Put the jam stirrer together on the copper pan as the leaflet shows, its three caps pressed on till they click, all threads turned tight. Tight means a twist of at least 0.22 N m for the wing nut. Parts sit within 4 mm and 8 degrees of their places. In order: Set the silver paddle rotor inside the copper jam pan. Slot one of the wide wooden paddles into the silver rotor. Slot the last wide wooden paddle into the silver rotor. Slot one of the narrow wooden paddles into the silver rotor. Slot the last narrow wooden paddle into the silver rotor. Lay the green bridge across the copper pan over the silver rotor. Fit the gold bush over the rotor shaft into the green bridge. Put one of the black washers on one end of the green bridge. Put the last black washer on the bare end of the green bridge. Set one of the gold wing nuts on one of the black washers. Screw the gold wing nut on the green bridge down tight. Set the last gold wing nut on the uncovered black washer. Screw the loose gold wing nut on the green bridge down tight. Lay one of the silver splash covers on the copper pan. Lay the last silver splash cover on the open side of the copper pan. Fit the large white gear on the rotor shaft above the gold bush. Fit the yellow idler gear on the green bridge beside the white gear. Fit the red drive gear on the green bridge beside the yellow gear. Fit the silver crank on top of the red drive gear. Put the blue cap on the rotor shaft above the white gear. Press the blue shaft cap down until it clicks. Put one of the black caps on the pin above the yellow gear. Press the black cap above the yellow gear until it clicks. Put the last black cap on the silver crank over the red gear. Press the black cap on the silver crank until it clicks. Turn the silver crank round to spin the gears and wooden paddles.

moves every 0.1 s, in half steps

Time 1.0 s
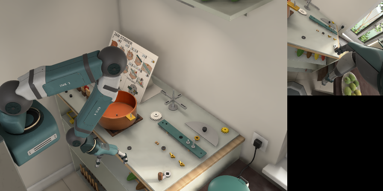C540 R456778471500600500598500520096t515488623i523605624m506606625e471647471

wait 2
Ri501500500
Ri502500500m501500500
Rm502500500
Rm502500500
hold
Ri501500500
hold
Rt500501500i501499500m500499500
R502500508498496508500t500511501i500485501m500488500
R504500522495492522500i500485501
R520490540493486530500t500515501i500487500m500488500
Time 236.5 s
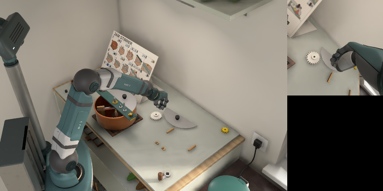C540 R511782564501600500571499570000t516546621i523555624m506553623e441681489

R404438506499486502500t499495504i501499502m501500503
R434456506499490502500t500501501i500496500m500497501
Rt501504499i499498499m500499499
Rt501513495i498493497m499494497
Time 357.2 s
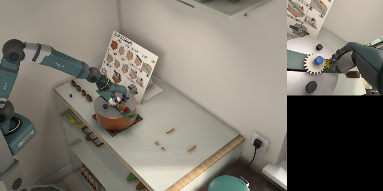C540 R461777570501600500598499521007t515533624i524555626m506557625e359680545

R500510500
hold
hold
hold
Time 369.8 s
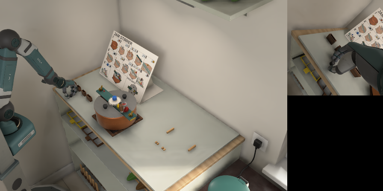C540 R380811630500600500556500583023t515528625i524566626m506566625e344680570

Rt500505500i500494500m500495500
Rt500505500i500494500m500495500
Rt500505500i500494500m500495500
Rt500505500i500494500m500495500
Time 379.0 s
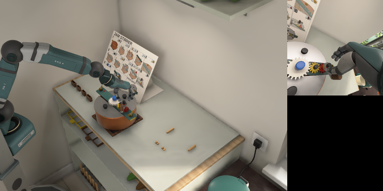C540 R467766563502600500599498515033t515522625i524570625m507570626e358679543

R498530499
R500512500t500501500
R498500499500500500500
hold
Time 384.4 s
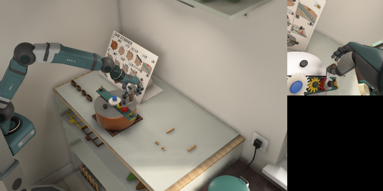C540 R479766572499600500598501519032t515523624i524570626m506570625e370686547

R537498438501512498500t501501501
R514500431501512498500
R491500427501512498500
R470498432500510500500
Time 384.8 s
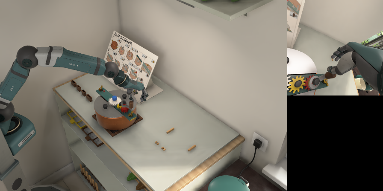C540 R483766559500600500599500511031t516524625i524570626m506570625e372687543

R450498444500508500500
R436500466t499499499
R429500489
R432500514500496500500
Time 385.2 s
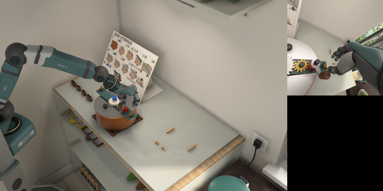C540 R472766552500600500600500507031t516524624i524570626m506570625e361680540

R440500536499492502500t499499500
R457500556499488502500
R477500569499486502500
R499500574500486500500
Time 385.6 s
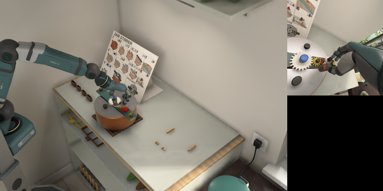C540 R462766562500600500599500515031t515524624i524570626m506570625e355677542

R521500572500488500500
R541500560500490500500
R558502544
R567502522t501500500
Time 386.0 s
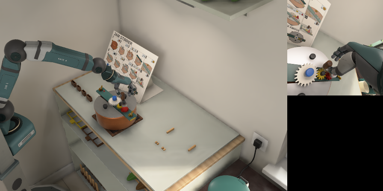C540 R470766573500600500598500522032t514523624i524570626m506570625e362681546

R569500498500504500500
R562500472500508500500
R551500450501512498500t501501500
R532500435501512498500
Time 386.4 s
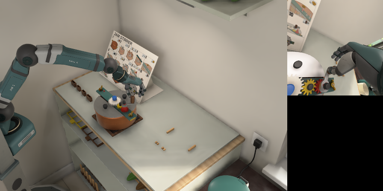C540 R482766569499600500598501517032t515523624i524570626m506570625e372687546

R512498427501512498500
R488498428500512500500t499501500
R468498433500510500500
R449500450500508500500
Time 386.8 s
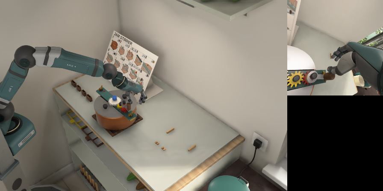C540 R481766556500600500600500509031t516524624i524570626m506570625e369685542

R435500470
R430500492500500500500
R433498516500494500500
R443500540499490502500t500499500
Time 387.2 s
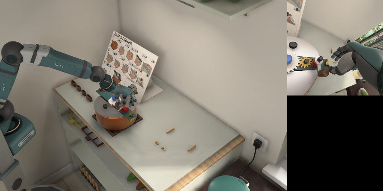C540 R468766553501600500600499508031t515524624i524570626m506570625e358679541

R457500559499488502500
R480502568499486502500
R502500573500486500500
R524500569500488500500
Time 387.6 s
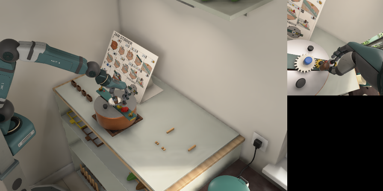C540 R463766566500600500598500518031t514524624i524570626m506570625e356678543

R545500560502492501500
R559502543
R569502519
R567500493501504498500
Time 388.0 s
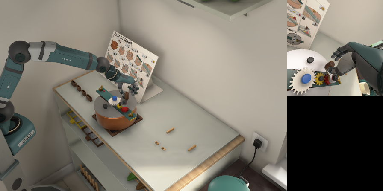C540 R474766574499600500598501521032t515523624i524570626m506570625e366683547

R563500468501508498500
R548498448501510498500
R530500435500512500500
R508500430500512500500t500501500
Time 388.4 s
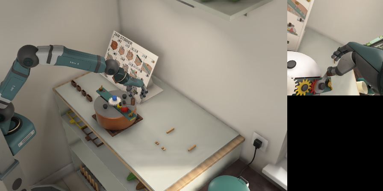C540 R484766566499600500599501515032t515523624i524570626m506570625e373687545

R487500427500512500500
R464498436498510499500
R445498450498508499500
R433498473
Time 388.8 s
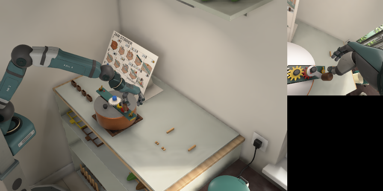C540 R478766553500600500600500508031t516524624i524570626m506570625e367683541

R429500496500500500500
R436500518500494500500
R447500535499492502500
R464500542499490502500
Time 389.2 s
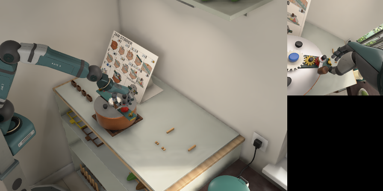C540 R465766555500600500599500510031t515524624i524570626m506570625e356678541

R478500541499492502500
R489500533500494500500
R496500529500496500500
R498500521500496500500
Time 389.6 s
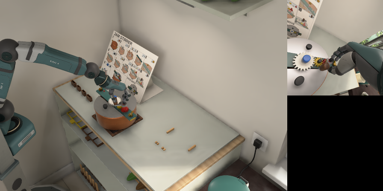C540 R462766562500600500599500515031t515524624i524570626m506570625e354677542

R500500513
hold
hold
Rt500499500
hold
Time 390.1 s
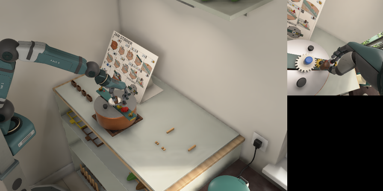C540 R462766564500600500599500516031t515524624i524570626m506570625e354677543

R500492500
R504472502
R510462515500498500500
R522480543500492500500
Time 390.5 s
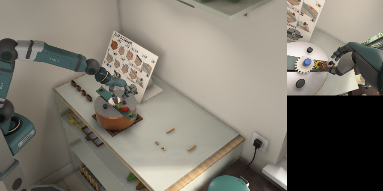C540 R463761565500600500599500517032t515523624i524570626m506570625e354677543

R523508555500490500500
R510530532
R489532494500502500500
R477518463500506500500
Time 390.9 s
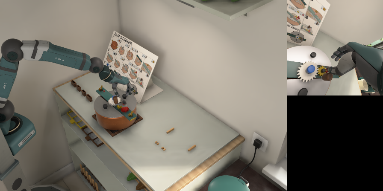C540 R465765571500600500598500520032t515523624i524570626m506570625e357679545

R480504453500508500500
R488500455500508500500
R496500464500508500500
R503500470500506500500
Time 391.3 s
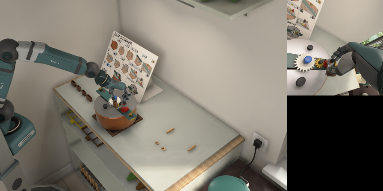C540 R462766562500600500599500515032t515523624i524570626m506570625e354677542

R504492480500504500500
R502472492
R498460504
R497472505
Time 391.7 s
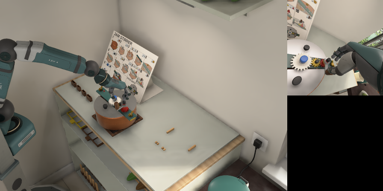C540 R462761560500600500599500513032t515523624i524570626m506570625e353676542

R499490502
hold
hold
R479474498t500491500i499510499m500509500
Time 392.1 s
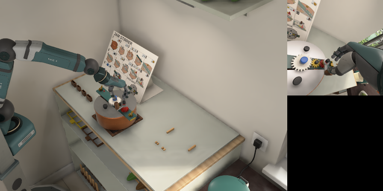C540 R462760560500600500599500513032t515523624i524570626m506570625e352676542

R458446494t500490500m500510500
R446430492i500509500
R450436492
R471460496
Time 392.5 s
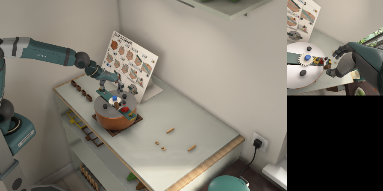C540 R453748559501600500599499513051t515514624i524580625m506580625e340673540

R488484498
hold
hold
hold
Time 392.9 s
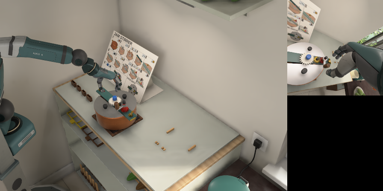C540 R451746559500600500599500513052t515514624i524581626m506580625e338672540

hold
hold
hold
hold
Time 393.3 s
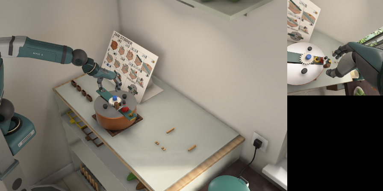C540 R451746559500600500599500513052t515514624i524581626m506580625e338672540

hold
hold
hold
hold
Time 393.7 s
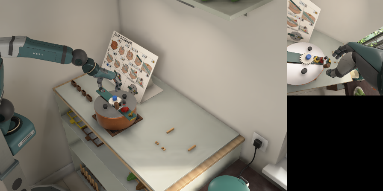C540 R451746559500600500599500513052t515514624i524581626m506580625e338672540

done
